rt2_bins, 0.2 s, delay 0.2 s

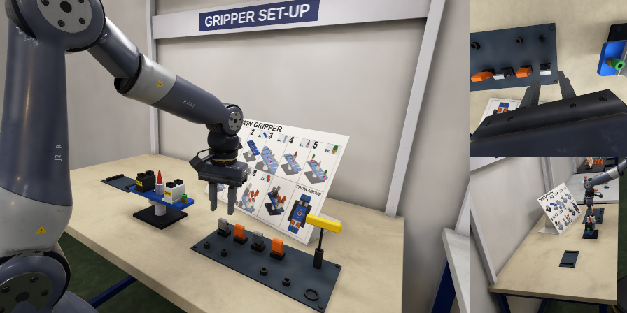R 448 -86 81, 4 1 -100, -19 98 0, 36. Base. Camera -42 -423 373, 82 51 -26, 54 -84 5

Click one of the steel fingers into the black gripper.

0 129 128 127 128 127 125 171 128 128 128
